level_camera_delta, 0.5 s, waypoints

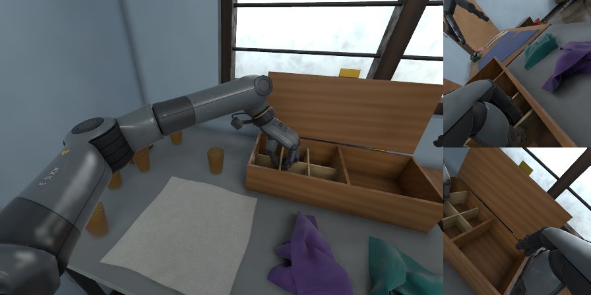R 447 212 274, -1 100 -1, 13 1 99, 96, tips 17 -13 122, 29 106 123, 6 107 125, -18 107 121. L 169 358 434, 8 100 -2, -89 8 45, 0, tips 17 -38 123, 24 -54 125, 6 -52 124, -13 -50 120. Base. Head 17 34. Camera 439, 0 56 83, 100 0 0

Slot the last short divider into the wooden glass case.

R499500501 L498514500500500499500t502478491i499516493m500506497r500503499 B500500500
